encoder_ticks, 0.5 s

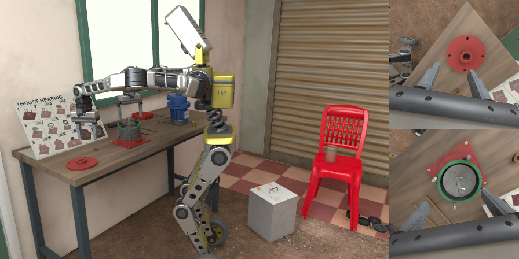R joints 87 16 -87 91 -94 92 -56, 437 -11 143, 1 1 -100, 75 66 1, 110. L joints 108 46 -122 74 -72 76 -68, 526 334 139, -1 0 -100, 100 -2 -1, 60. Torso joints 403. Base. Camera -91 1579 591, 10 -95 -31, -99 -11 0
3033,2230,1062,3084,984,3094,1407,110,3273,2571,662,2894,1223,2914,1272,60,403,0,0,2048

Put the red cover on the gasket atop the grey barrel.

3045,2467,1090,3234,1012,3124,1490,110,3131,2476,688,2696,1236,2848,1155,60,403,0,0,2048
